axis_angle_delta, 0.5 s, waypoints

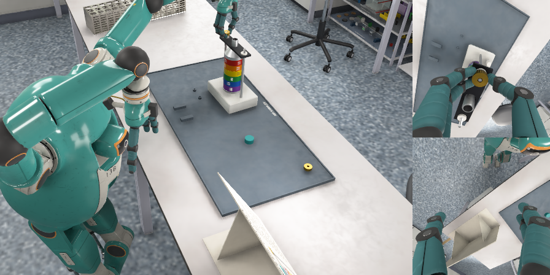R 319 -191 367, 0 0 -100, 1 100 0, 126, tips 0 -75 146, 12 74 147, -12 74 147. L 398 608 276, 0 0 -100, 56 83 0, 17, tips 0 17 144, 12 -17 146, -12 -17 146. Base. Camera 630 -973 1108, -14 74 -65, 98 20 1

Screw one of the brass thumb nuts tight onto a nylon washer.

right position: 0.0 0.1 0.0; rotation: 0.07 0.56 0.83 0.4
left position: 0.2 -0.1 0.1; rotation: 0.00 0.00 -1.00 66.6; gripper: 0.3; thumb: 0.0 -2.2 -1.1; index: 0.0 1.8 -0.7; middle: 0.0 1.9 -0.8
base: 0.0 0.0 0.0
